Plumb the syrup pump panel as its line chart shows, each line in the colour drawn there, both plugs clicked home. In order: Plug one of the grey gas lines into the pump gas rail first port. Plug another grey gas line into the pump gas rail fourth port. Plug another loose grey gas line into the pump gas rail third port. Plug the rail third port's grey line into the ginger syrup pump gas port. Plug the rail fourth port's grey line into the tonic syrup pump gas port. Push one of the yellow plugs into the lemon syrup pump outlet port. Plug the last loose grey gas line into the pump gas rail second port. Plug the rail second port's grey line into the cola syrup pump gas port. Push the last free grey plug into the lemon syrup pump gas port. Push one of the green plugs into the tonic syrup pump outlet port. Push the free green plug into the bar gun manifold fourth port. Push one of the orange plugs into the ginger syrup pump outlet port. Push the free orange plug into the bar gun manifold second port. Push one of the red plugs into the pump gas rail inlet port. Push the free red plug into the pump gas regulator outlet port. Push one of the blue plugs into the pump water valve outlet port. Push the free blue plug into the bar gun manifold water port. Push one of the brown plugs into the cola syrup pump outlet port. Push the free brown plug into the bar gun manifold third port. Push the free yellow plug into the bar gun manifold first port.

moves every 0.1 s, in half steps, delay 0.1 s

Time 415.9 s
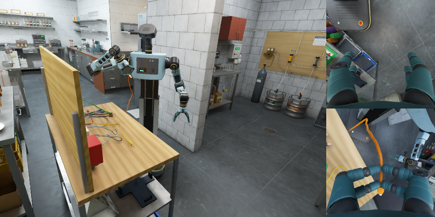C523 R437580603547587518581450531000t519493610i519509611m481508609r481492609e356576624 L550675608500600500600500495112t519566631i519434631m481434631r481566631e546620684

hold
hold
hold
hold
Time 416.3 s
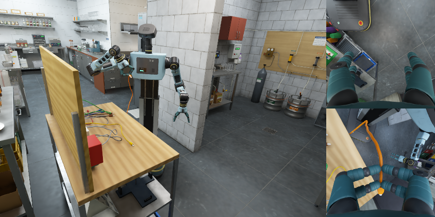C523 R437580603547587518581450531000t519493610i519509611m481508609r481492609e356576624 L550675608500600500600500495112t519566631i519434631m481434631r481566631e546620684

hold
hold
hold
hold
